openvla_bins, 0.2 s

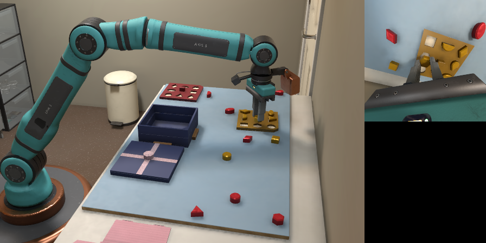R 256 -21 1405, 1 89 46, -34 -43 84, 25. Base. Camera 695, -1 -89 -46

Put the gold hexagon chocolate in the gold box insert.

128 136 132 128 128 128 52 128 128 128
